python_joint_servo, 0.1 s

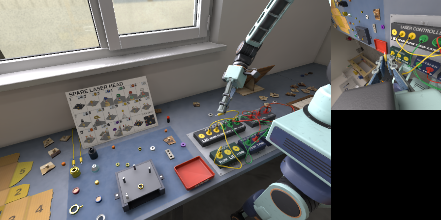R joints 24 38 23 126 31 49 -50, 315 145 182, -34 62 -71, 20 -69 -70, 10. Torso joints 454. Base. Camera -118 592 587, 76 -32 -57, -41 -91 -4
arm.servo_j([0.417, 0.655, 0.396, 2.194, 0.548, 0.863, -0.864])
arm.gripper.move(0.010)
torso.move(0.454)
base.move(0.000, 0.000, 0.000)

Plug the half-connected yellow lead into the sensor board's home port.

arm.servo_j([0.242, 0.712, 0.254, 2.169, 0.426, 0.961, -0.531])
arm.gripper.move(0.000)
